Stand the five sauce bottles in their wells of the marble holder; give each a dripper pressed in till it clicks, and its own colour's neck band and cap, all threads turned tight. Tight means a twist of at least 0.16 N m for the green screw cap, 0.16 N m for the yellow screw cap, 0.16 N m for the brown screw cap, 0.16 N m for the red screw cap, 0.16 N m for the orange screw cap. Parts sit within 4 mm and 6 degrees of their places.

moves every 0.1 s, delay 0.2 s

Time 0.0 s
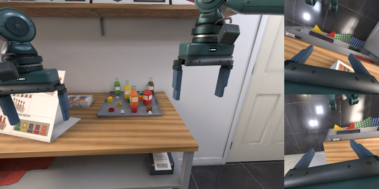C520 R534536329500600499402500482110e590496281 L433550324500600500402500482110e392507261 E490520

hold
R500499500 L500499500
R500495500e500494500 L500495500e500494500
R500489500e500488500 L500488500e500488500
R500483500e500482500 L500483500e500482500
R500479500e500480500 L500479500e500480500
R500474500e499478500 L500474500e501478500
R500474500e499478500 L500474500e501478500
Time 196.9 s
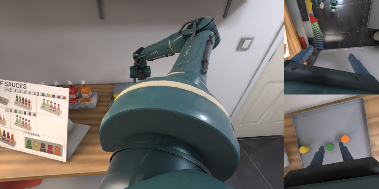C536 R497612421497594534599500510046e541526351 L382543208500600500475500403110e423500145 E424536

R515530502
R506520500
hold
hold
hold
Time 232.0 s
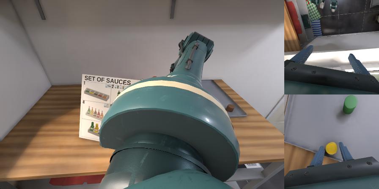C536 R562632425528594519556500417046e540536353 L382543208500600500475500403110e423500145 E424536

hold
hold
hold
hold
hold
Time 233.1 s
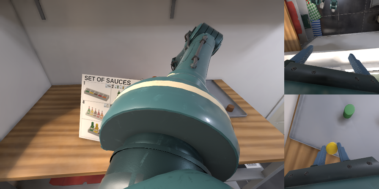C536 R561621424527594521562500421034e543530351 L382543208500600500475500403110e423500145 E424536

R467458483500482500500
R459466479500482500500
R454475476500482500500
R451480474500482500500e502477482
R449483474499482500500
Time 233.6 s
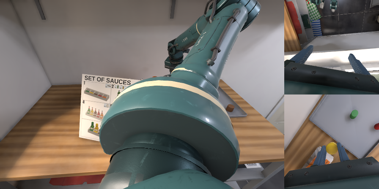C536 R546598417519594529583500445034e550510338 L382543208500600500475500403110e423500145 E424536

R448484476499482500500
R445485480499482501500
R444484485500482501500
R444483491500483500500
R443483496499483500500
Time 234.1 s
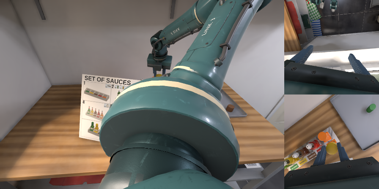C536 R519589405509594534597500474034e548500331 L382543208500600500475500403110e423500145 E424536

R442484501499482501500e490509515
R443484505500482501500e489512519
R444484508500482500500e485513521
R444486509500483500500
R445495509500483500500
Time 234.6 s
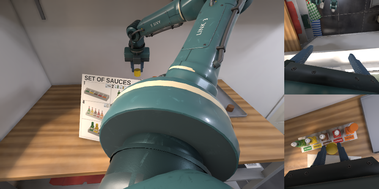C536 R489580405498594535600500506034e543502337 L382543208500600500475500403110e423500145 E424536

R448504508500484501500
R460519507501485501500
R474529505501487501500
R487531502501490500500
R495526501500495500500
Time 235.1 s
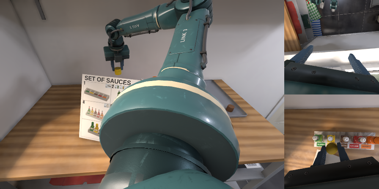C536 R465583409488594532594500534034e532511349 L382543208500600500475500403110e423500145 E424536

R499516500500498500500
hold
hold
hold
hold
R499500507
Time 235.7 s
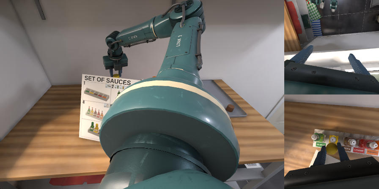C536 R462591409486594532591500541034e530517352 L382543208500600500475500403110e423500145 E424536

R498501513
R497504515
R498507513
R498508508
R499508503
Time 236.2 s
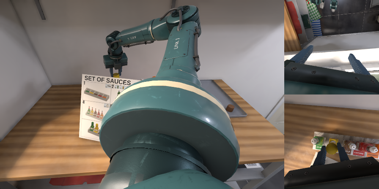C536 R461592414486594531591500541034e528520354 L382543208500600500475500403110e423500145 E424536

R500508500
R500509499
R500509500
R500509500
hold
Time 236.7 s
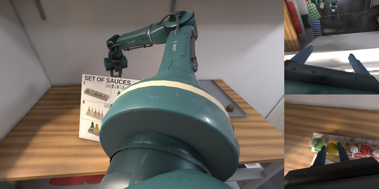C536 R461597415486594532591500541034e527523355 L382543208500600500475500403110e423500145 E424536

hold
hold
R501501500500517500500
R501501500500534500500
R501501500499543500500e485513507
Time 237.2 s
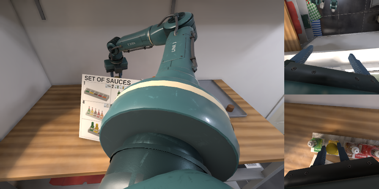C536 R461598415486594532592500539034e527524356 L382543208500600500475500403110e423500145 E424536

R502501500499542501500
R502502500499541501500
R502501500499541501500
R502501500499541501500
R501502499499541501500
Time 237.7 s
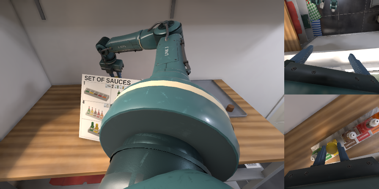C536 R462598415511594533595500468034e519529359 L382543208500600500475500403110e423500145 E424536

R501502498499542501500
R501502498499543500500
R501502498499543500500
R501502498500542500500
R501502498500537501500
